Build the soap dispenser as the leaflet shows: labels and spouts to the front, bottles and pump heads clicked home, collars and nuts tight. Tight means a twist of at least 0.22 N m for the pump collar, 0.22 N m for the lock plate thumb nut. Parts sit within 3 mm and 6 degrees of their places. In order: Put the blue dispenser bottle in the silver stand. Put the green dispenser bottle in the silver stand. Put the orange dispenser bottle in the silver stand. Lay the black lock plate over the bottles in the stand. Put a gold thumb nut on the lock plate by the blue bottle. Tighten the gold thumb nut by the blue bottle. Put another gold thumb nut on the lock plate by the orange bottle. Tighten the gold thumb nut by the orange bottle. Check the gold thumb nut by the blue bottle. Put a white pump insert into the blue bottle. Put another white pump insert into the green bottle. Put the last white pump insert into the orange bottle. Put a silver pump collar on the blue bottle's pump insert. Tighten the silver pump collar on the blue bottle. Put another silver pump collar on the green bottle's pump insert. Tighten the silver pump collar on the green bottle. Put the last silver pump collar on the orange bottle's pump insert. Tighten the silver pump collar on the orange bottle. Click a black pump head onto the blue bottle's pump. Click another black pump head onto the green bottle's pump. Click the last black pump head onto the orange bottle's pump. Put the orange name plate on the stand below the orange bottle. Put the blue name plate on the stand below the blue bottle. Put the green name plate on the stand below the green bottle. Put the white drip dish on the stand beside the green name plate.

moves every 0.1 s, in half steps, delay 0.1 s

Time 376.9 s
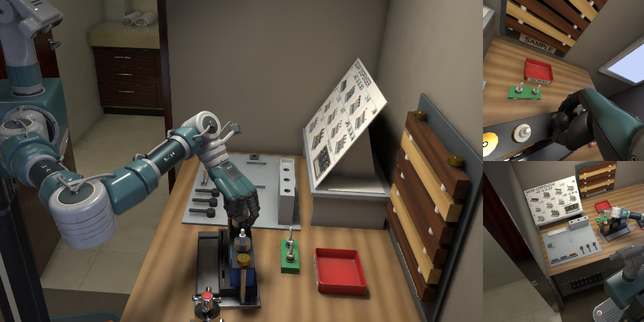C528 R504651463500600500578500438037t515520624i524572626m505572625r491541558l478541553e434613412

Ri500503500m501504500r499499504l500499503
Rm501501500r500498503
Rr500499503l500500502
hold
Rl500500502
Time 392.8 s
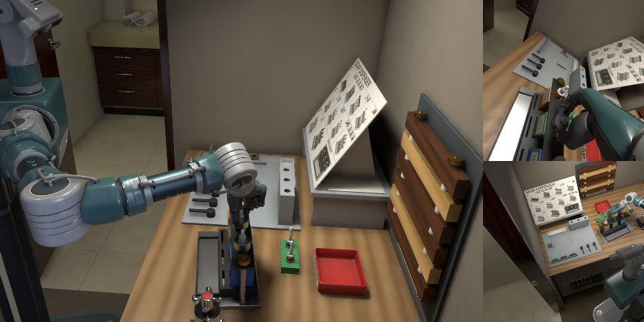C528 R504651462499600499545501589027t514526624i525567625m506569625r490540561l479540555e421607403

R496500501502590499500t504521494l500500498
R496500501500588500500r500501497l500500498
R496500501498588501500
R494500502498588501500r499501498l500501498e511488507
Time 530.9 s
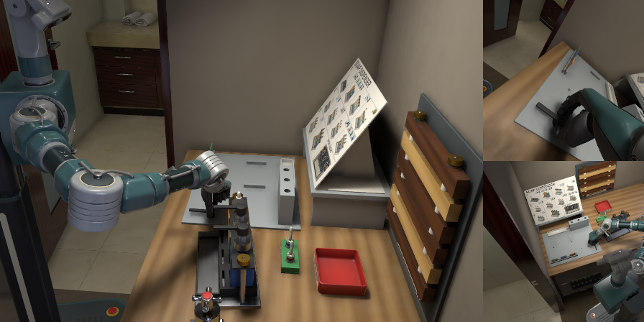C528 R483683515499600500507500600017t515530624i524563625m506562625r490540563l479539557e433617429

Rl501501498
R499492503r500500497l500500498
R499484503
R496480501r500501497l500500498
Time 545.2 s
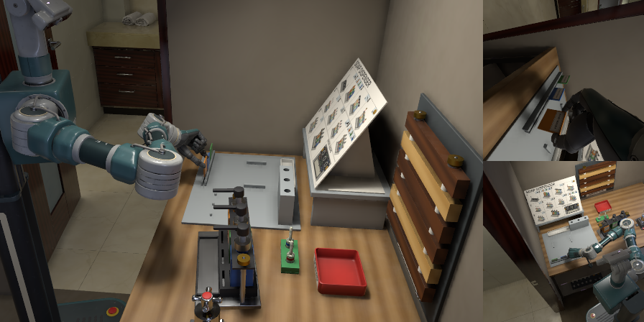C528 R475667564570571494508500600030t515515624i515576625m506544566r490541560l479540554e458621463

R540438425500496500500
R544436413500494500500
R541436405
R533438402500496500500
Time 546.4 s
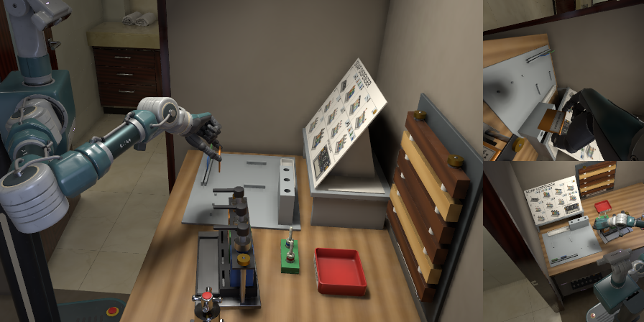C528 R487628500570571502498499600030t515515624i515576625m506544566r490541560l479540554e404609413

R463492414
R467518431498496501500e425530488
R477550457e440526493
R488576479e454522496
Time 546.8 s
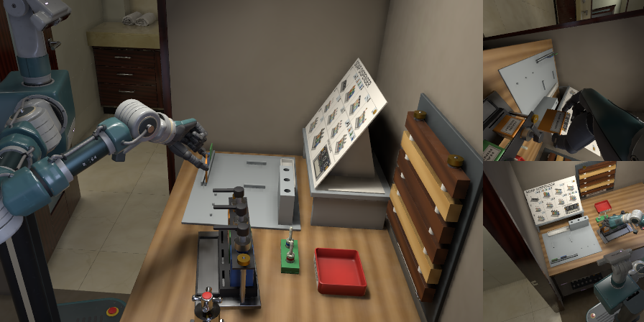C528 R481627484570571504495500600030t514515624i515576625m506544566r490542559l478540554e390614410

R493602492
R497614497
R504602499
R515584501
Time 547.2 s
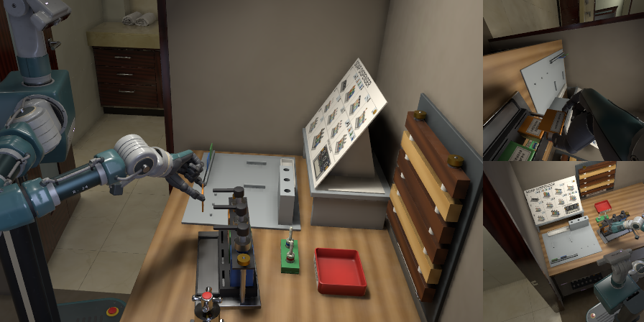C528 R480647481570571504494500600030t514515624i515576625m506544566r490542559l478540554e382617409

R533564502
R544550505
R545538506
R538528505
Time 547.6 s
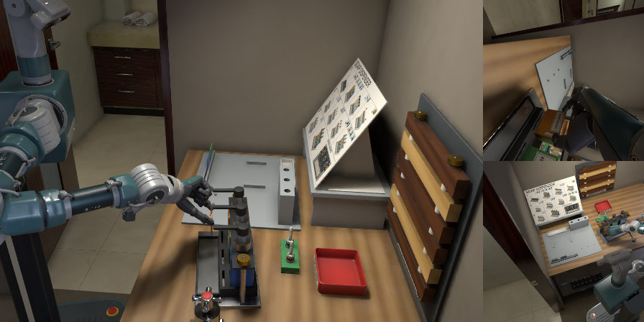C528 R486663481570571504494500600030t514515624i515576625m506544566r490542559l478540554e389615409

R519516504
hold
Rt501506500
hold
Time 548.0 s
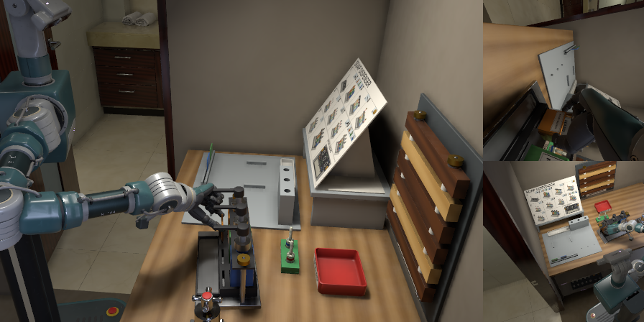C528 R491667481570571504494500600030t514515624i515576625m506544566r490542559l478540554e395614410

R499498503
hold
R499496503
hold
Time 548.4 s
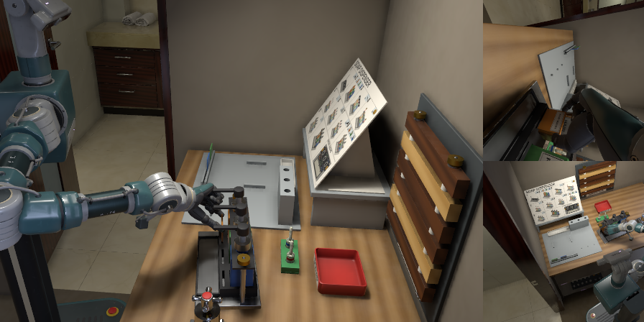C528 R491667481570571504494500600030t515515624i515576625m506544566r490542559l478540554e395614410

hold
hold
R498498507491498499500
R498500511485498499500
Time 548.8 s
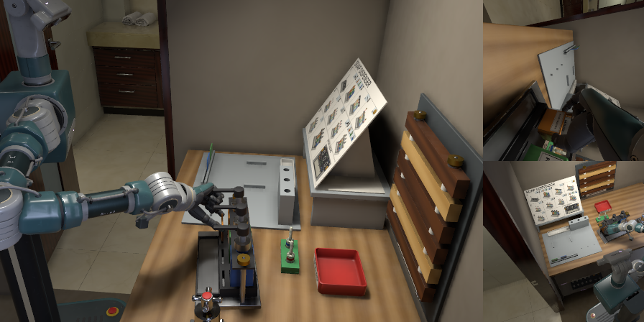C528 R491667481570571504494501600030t515515624i515576625m506544566r490542559l478540554e395614410

R497506510487498501500
R497510503496500500500
hold
hold
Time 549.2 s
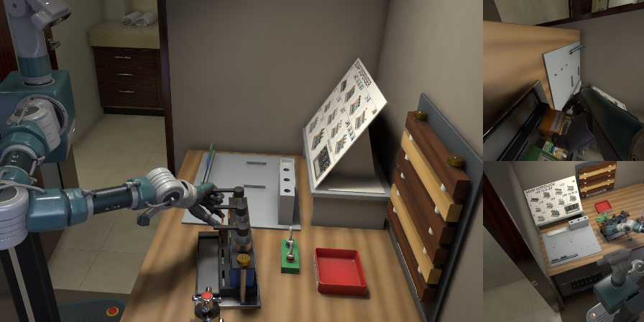C528 R492668482570571499493508599030t515515624i515576625m506544566r490542559l478540554e397614411

hold
hold
R498500507
R497500510
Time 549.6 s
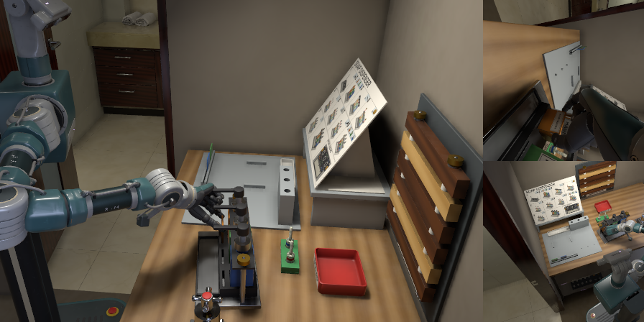C528 R492668482570571499493507600030t515515624i515576625m506544566r490542559l478540554e397614411

hold
R496500501504500500500
R497502499509500501500
R499504496511500500500
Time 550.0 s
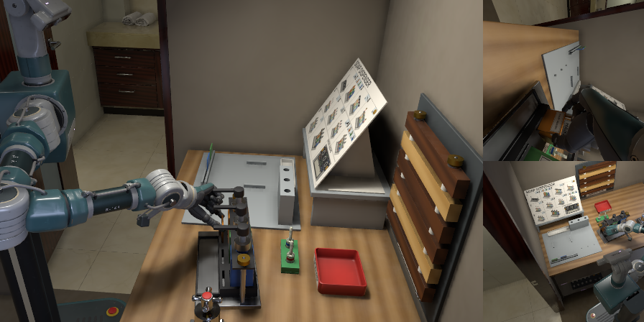C528 R491669482570571502493504600030t514515624i515576626m506544566r490542559l478540554e397614411

R499504496511500500500
R499506496508500499500
hold
R497500499
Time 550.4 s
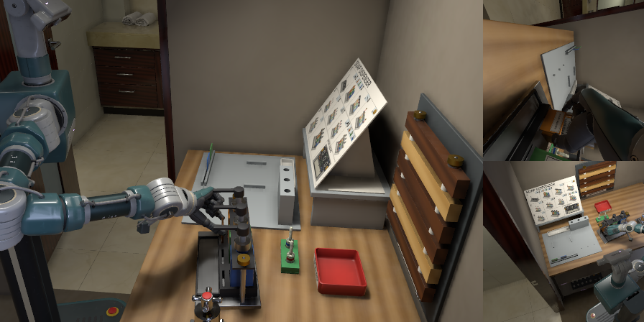C528 R492670481570571506493499600030t515515624i515576626m506544566r490542559l478540554e396614411

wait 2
R497498503
hold
R497508503
R497524503
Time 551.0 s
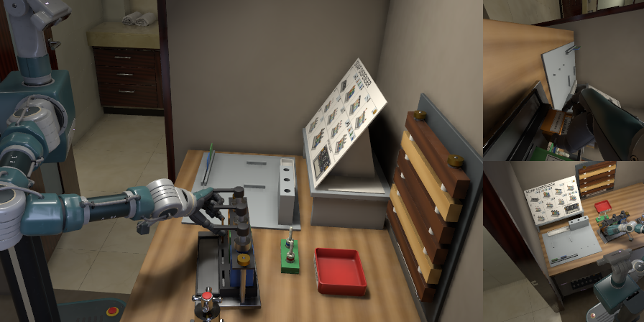C528 R492670481570571506493499600030t515515624i515576626m506544566r490542559l478540554e395614410

R497526503
R497512503
R497502503
hold
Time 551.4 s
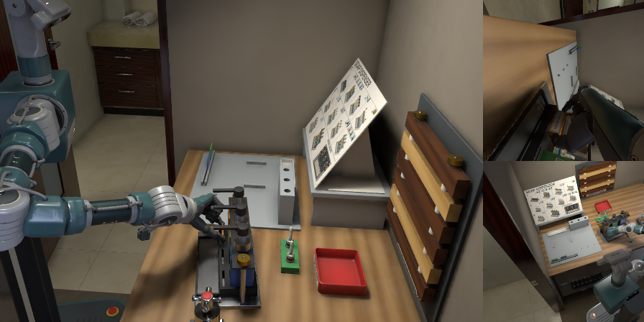C528 R492674481570571506493499600030t515515624i515576626m506544566r490542559l478540554e397614411

hold
Rt500503500i500497500
Rt501500500i500499500
Rt500499500i500501500
Rt500498500i500502500
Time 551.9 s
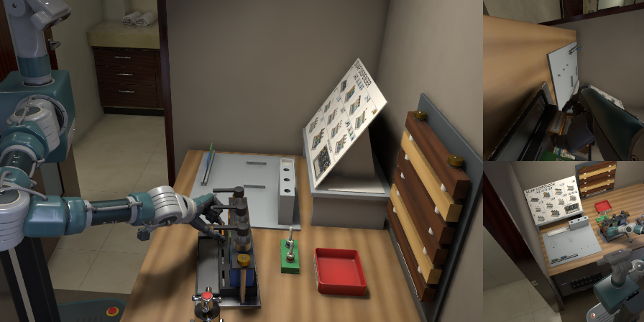C528 R491674481570571506493499600031t515514624i515577626m506544566r490542559l478540554e397614411

Rt500498500i500502500
Rt500497500i500503500
Ri500504500m500500502r500500502l500500502
Rt500499500m500500505r500498503
Rm500500506r500498504
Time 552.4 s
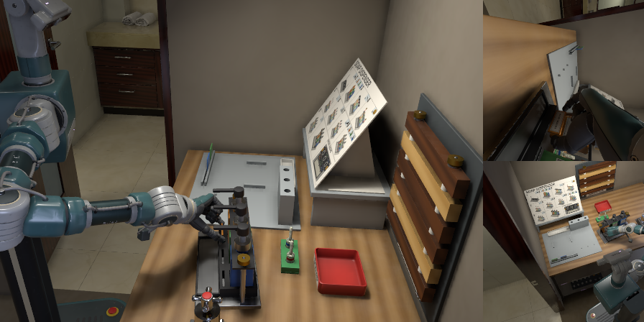C528 R492674481570571506493499600036t515511624i515580626m506544567r490542559l478540554e397614411

Rm500500505r500498503l500500502
Rr500500502
Rm500500502r500500502l500500502
R494488502t500499500i500501500
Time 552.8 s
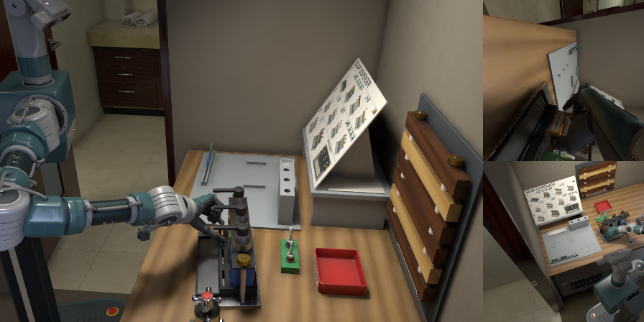C528 R492674481570571506493499600037t515511624i515582626m506544573r490540564l478540557e397614411

R490472502r500500502
R482462503
R475462501l501499501
R473462502
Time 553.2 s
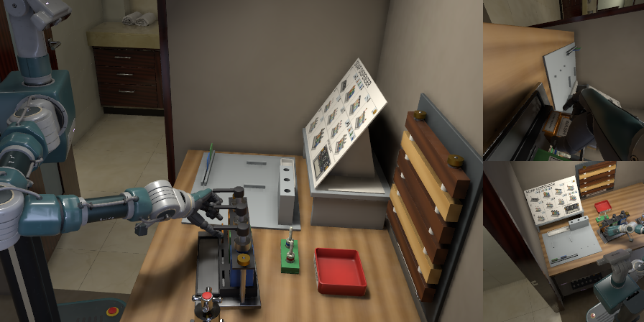C528 R489669481570571506493499600038t515510624i514583626m506544574r490540566l478540558e392614410

R472464500e465510498
R470466501498500501500
R471466502l500500501
R474462504
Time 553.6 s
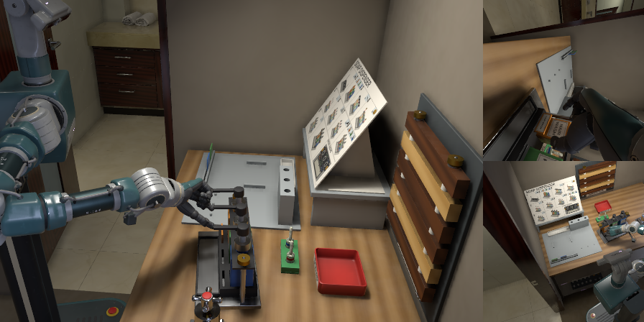C528 R484662481570571505493499600038t515510624i514583626m506544574r490540566l479539559e387616409

R479456506
R487440511498502501500
R501416519
R508408527499500498500
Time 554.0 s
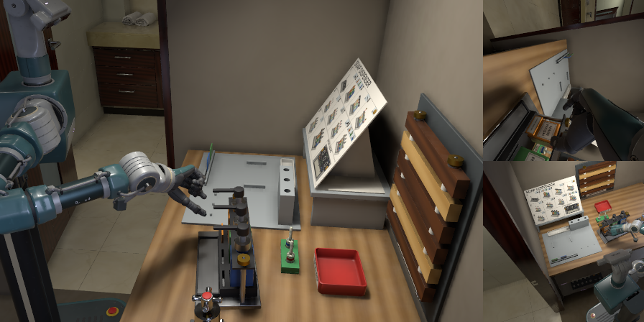C528 R480650482570571504494500600038t515510624i515583626m506544574r490540566l478539560e385616409

R515418535
R522440552499502498500
R533464575499504498500
R537488597501504497500
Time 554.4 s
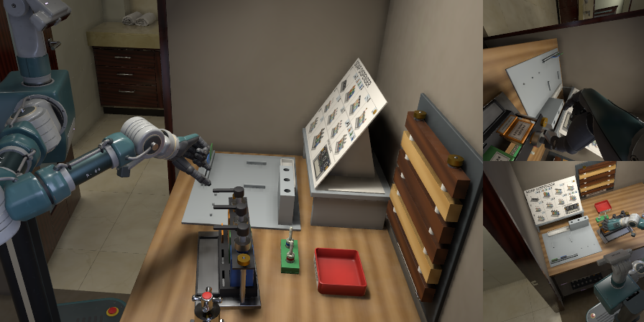C528 R484635489571571503495501600038t515510624i514583626m506544574r490540566l478539560e393613410

R537508610501504497500
R529522617501504497500e605472546
R522530620500504496500e601470552
R513532619e598478561
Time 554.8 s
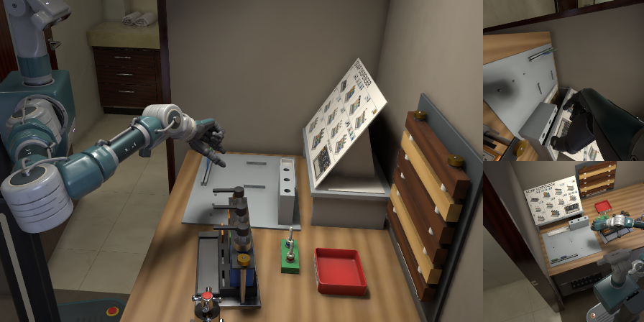C528 R493637514572570501499500600038t515510624i514583626m506544574r490540566l478539560e422605421

R504536618500504496500e598496572
R495540617500504496500
R484542617500504496500
R477544614
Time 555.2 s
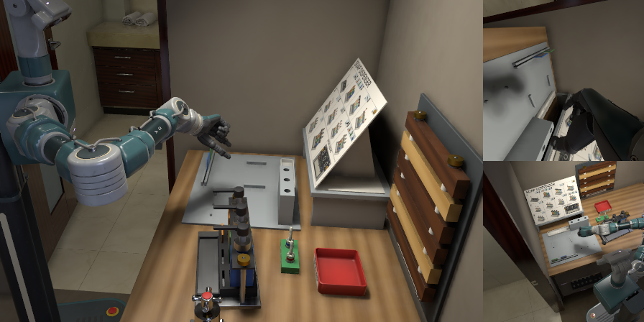C528 R494645539574568499501501600038t515510624i514583626m506544574r490540566l478539560e443606439

R470546612501504497500
R464548608500504496500e564536606
R457548606500504496500
R451548602
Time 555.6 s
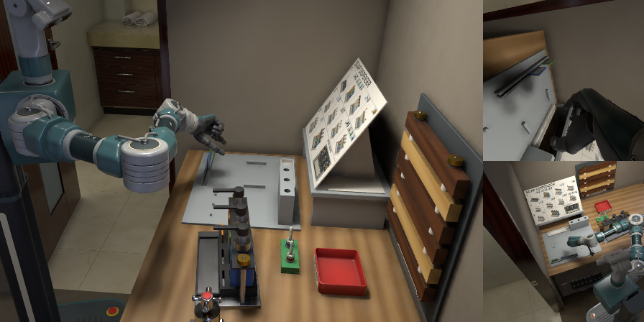C528 R488653560575566497504500600038t515510624i514583626m506544574r490540566l478539560e455611456

R446550595499502498500e531542610
R453544580499502498500e520534597
R462534557499502498500
R476520533
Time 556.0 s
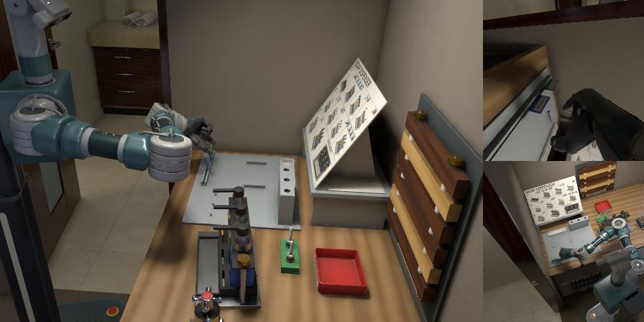C528 R478664581576565495506500600038t515510624i514583626m506544574r490540566l478539560e463620479

R490508512
hold
hold
hold
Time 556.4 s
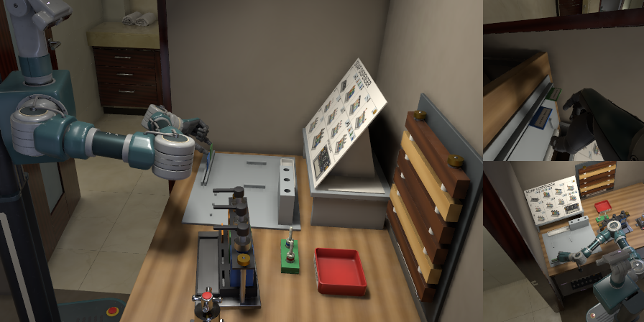C528 R476666585576565495507500600038t515510624i514583626m506544574r490540566l478539560e463623485

hold
R496500501
R496502501
hold
R498500501
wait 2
R498520501502502499500
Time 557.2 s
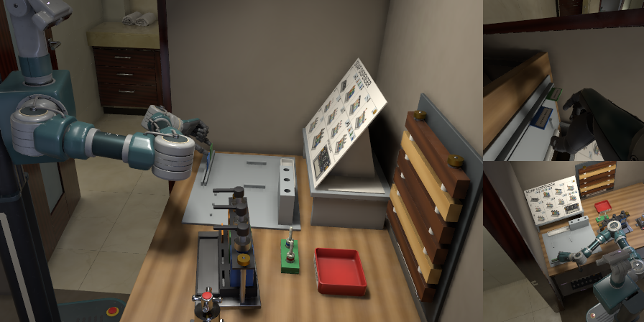C528 R476667585576565495507500600038t515510624i514583626m506544574r490540566l478539560e463623485

R497540499t500502500i500498500
R498544501499502498500t500508500i500492500
R498532501t501502500i501498500
R496518501t501506499i501494499m500500498r500501498l501500498
